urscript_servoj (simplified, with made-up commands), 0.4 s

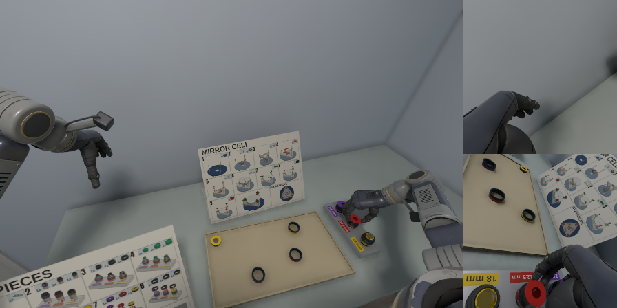R joints 69 64 -60 26 88 -89 -107, 425 -565 66, 0 0 -100, 55 83 0, 32, tips 15 21 124, 24 67 125, 7 68 125, -9 40 66, -22 39 60. L joints 39 77 -52 92 51 -98 34, 568 209 364, 0 0 -100, -100 0 0, 96, tips 15 12 123, 21 -106 124, 4 -106 125, -13 -107 122, -28 -104 102. Torso joints 684. Base. Camera 117 -22 716, 75 -19 -63, -24 -97 0
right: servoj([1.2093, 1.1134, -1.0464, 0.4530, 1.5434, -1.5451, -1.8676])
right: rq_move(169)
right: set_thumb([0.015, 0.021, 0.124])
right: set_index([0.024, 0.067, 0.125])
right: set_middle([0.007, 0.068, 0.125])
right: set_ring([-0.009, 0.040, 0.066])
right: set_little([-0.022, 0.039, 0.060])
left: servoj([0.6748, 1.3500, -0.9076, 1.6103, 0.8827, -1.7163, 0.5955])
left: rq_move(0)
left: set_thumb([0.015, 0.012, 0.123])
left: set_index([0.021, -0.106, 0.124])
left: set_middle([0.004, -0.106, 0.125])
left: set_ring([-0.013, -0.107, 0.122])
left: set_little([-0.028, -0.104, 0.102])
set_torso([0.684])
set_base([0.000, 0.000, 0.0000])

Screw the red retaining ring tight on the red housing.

right: servoj([1.2526, 1.0854, -1.0596, 0.5253, 1.5434, -1.4951, -1.7764])
right: rq_move(213)
right: set_thumb([0.016, 0.032, 0.122])
right: set_index([0.023, 0.062, 0.124])
right: set_middle([0.006, 0.063, 0.124])
right: set_ring([-0.009, 0.040, 0.061])
right: set_little([-0.020, 0.040, 0.056])
left: servoj([0.6734, 1.3515, -0.9072, 1.6092, 0.8830, -1.7170, 0.5959])
set_base([0.000, 0.000, 0.0002])
